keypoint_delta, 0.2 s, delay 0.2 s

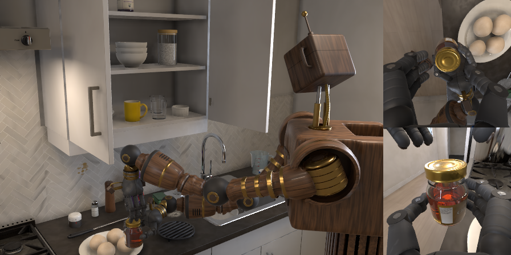R -214 755 1364, -52 14 -84, -85 -4 52, 61, tips 0 -39 144, 23 39 146, 0 40 147, -23 39 146. L -219 661 1353, 0 100 5, -51 -4 86, 66, tips 0 43 145, 23 -41 147, 0 -41 147, -23 -41 147. Camera 918, 0 23 97, 100 -1 0

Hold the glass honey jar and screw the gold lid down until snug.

R501498500487499508512500493t500535489i500481496m500479496r500480496 L501502501498500504502500496t500500500i500499500m500499500r500499500
